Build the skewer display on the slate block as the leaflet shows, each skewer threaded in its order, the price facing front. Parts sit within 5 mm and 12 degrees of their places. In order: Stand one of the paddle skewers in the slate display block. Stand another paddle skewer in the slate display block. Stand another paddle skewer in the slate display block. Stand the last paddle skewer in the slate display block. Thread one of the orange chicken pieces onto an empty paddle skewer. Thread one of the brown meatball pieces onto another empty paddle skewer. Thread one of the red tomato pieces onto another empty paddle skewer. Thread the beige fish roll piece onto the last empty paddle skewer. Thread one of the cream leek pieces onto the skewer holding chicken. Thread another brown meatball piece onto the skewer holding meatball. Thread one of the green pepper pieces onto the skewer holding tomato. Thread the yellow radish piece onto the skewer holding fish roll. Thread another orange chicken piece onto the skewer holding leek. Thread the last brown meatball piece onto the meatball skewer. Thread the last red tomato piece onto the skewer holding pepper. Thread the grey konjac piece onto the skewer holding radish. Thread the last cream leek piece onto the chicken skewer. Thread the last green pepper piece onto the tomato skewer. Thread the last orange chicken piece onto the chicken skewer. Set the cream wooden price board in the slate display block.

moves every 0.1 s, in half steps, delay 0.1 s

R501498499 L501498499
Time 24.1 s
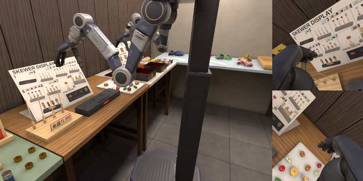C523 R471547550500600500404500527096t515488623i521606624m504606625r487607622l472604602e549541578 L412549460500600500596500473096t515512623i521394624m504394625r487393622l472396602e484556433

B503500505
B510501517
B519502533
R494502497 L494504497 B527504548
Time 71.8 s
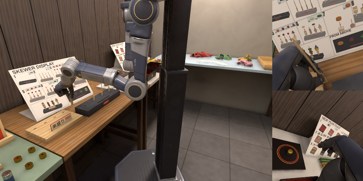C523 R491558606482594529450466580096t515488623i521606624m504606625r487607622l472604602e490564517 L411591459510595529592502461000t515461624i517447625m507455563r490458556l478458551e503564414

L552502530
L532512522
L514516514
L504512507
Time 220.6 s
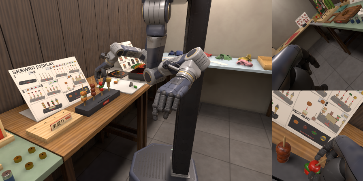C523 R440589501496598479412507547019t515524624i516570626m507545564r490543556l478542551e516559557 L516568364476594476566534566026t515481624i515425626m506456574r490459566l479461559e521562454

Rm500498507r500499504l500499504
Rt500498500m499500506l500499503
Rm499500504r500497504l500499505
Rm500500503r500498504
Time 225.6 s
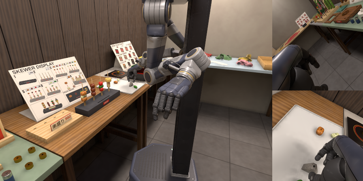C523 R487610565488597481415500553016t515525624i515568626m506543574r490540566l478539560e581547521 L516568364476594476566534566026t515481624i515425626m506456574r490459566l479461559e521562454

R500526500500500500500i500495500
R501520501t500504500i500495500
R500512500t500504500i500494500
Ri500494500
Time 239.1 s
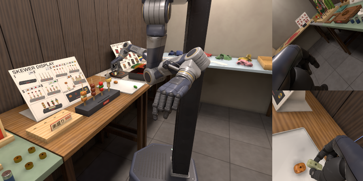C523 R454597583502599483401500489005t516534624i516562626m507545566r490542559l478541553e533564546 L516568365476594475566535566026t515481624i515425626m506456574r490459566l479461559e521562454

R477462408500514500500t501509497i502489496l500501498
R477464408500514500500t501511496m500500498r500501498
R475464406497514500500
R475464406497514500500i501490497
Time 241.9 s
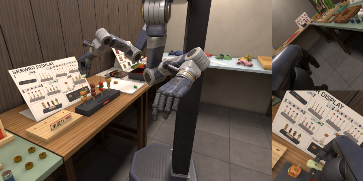C523 R425567472492598484411500546005t515533624i516561625m507544566r490542559l478541553e493548528 L516568364476594476566534566026t515481624i515425626m506456574r490459566l479461559e521562454

R497502491
R494502486
R493504482
R493504482
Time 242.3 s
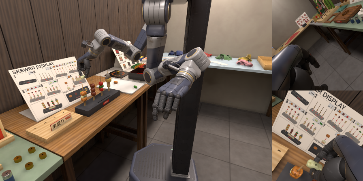C523 R424567470492598485411500546005t515533624i516561625m507544566r490542559l478541553e492547527 L516568364476594476566534566026t515481624i515425626m506456574r490459566l479461559e521562454

R496502484
R497502489
R499502496499502501500
R500504500
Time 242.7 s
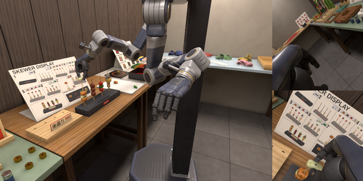C523 R422569466492599485411500546005t515533624i516561625m507544566r490542559l478541553e491545524 L516568364476594476566534566026t515481624i515425626m506456574r490459566l479461559e521562454

R501508501
R501510501
R503510503
R504512501
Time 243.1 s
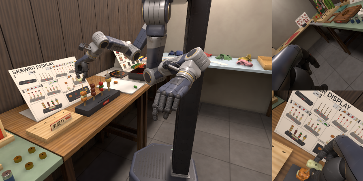C523 R422571466492598484412500547005t515533624i516561625m507544566r490542559l478541553e491546524 L516568364476594476566534566026t515481624i515425626m506456574r490459566l479461559e521562454

R503514503
R501516501
R501518501
R504522501
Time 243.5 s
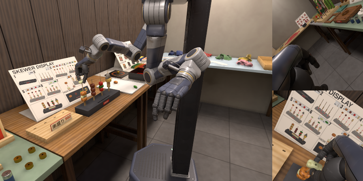C523 R422574466492598484412500547005t515533624i516561625m507544566r490542559l478541553e492547525 L516568364476594476566534566026t515481624i515425626m506456574r490459566l479461559e521562454

R504528501
R501538501
R501540501
R501532501
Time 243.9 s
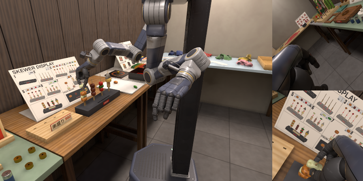C523 R422582466492598484412500547005t515533624i516561625m507544566r490542559l478541553e494549525 L516568364476594476566534566026t515481624i515425626m506456574r490459566l479461559e521562454

R501520501t501502499i500497499
Rt501500500i500499500
R503502500t500499500i500502500
Rt500497500i500503500
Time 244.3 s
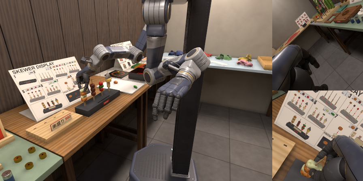C523 R422585466492598484412500547006t516532624i516562626m507544566r490542559l478541553e495549525 L516568364476594476566534566026t515481624i515425626m506456574r490459566l479461559e521562454

Rt500496500i500504500
Rt500494500i500505500m500500502r500500502l500500502
Rm500499505r500498503l500499504
Rt499497500i499502500r500498503
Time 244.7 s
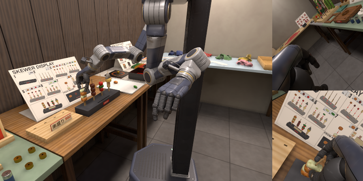C523 R422586466492598484412500547014t516527624i516567626m507544567r490541560l478541554e495549525 L516568364476594476566534566026t515481624i515425626m506456574r490459566l479461559e521562454

R501496501m499500505r500499503l501498503
R503486503m499500502l501499503
R504470504m500500502r500500502
R504450507m500500502r500500502e484490504
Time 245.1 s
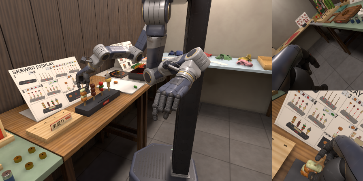C523 R422585466492598484412500547016t515525624i515568626m506544572r490540564l479539558e495549525 L516568364476594476566534566026t515481624i515425626m506456574r490459566l479461559e521562454

R504432507t500498500i500502500
R507426510501496501500
R515432516500492500500i500502500
R534450537500484500500
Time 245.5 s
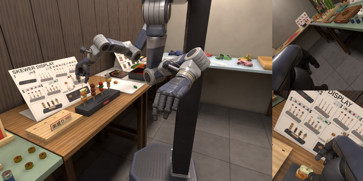C523 R423570468491598484411499545018t515523624i515570626m506543574r490540565l479539559e492547527 L516568364476594476566534566026t515481624i515425626m506456574r490459566l479461559e521562454

R555472561501476499500
R567494574501474499500
R571508578500476500500
R573518580500476500500
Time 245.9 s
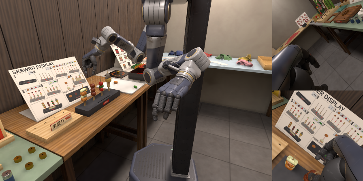C523 R433564479494598483405500532019t515523624i515571626m506544574r490540565l479539559e499554535 L516568364476594476566534566026t515481624i515425626m506456574r490459566l479461559e521562454

R574520579501476499500
R573522577501476499500
R571522576500478500500
R571524576500476500500
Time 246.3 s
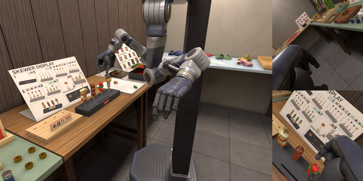C523 R450569498498598482401500512019t515523624i515571626m506544574r490540565l479539559e533564544 L516568364476594476566534566026t515481624i515425626m506456574r490459566l479461559e521562454

R570526577500476500500
R567530580501474501500
R564534580503474500500
R563536578501474499500
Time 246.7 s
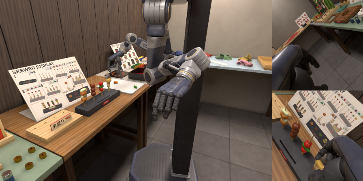C523 R465575515501598482400499493019t515523624i515571626m506544574r490540565l479539559e562560535 L516568364476594476566534566026t515481624i515425626m506456574r490459566l479461559e521562454

R563536578501472499500
R563536578501472501500
R563536578500472500500
R563538578501472499500
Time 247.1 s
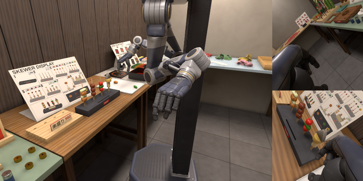C523 R479583532504598483404499474019t515523624i515571626m506544574r490540565l479539559e572554527 L516568364476594476566534566026t515481624i515425626m506456574r490459566l479461559e521562454

R560540578501472499500
R559546577500472500500
R554552570500472500500
R542562554501474499500
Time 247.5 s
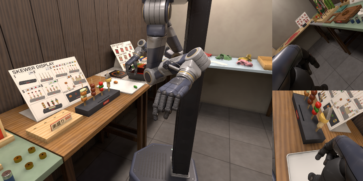C523 R493593549507598484411499454019t515523624i515571626m506544574r490540565l479539559e568556525 L516568364476594476566534566026t515481624i515425626m506456574r490459566l479461559e521562454

R528568537501476499500
R515556519
R506536506
R501518501
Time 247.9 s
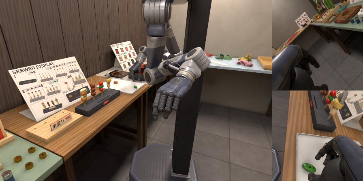C523 R498605555510598485418500443019t515523624i515571626m506544574r490540565l479539559e565557527 L516568365476594476566535566026t515481624i515425626m506456574r490459566l479461559e521562454

hold
hold
R500498500500498500500
hold
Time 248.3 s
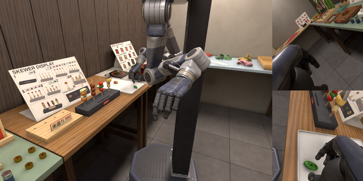C523 R498607555510598486418500443019t515523624i515571626m506544574r490540565l479539559e565557527 L516568364476594476566535566026t515481624i515425626m506456574r490459566l479461559e521562454

hold
R496512496
R490524493
R489532491501498501500
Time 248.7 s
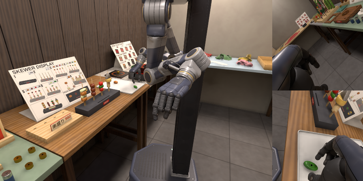C523 R497608555510598485418500442019t515523624i515571626m506544574r490540565l479539559e565557527 L516568364476594476566535566026t515481624i515425626m506456574r490459566l479461559e521562454

R489534491501496501500t500505500i500495500
R494532494500498500500t500506500i500494500
R499526499i500494500
R500516500t500505500i500494500
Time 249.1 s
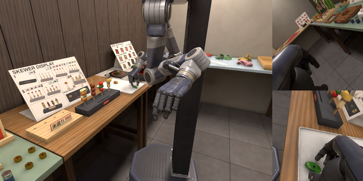C523 R496616554510598486419500441012t515528624i515566626m506544574r490540565l479539559e564558528 L516568364476594476566534566026t515481624i515425626m506456574r490459566l479461559e521562454

Rt500504500i500494500
Rt500505500i501493500
Rt500502499i501497499
Rt500507498i501493498m500500499r500501500l500500499
